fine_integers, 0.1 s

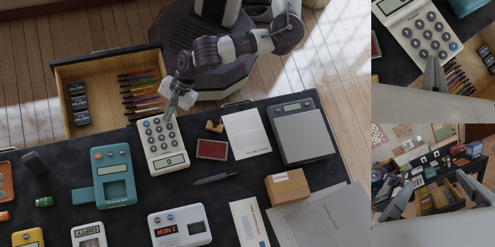R 473 -286 429, 87 46 -16, 45 -89 -7, 104. L 689 121 162, 57 -8 -82, -14 -99 0, 0. Camera 1190 349 1537, -35 -11 -93, -44 90 6
47320,-28596,42878,-21120,-4352,-17604,10400,68876,12140,16173,29471,-2073,9327,0

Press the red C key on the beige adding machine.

47327,-28602,42868,-21116,-4361,-17614,10400,68805,12150,15031,29467,-2070,9350,0
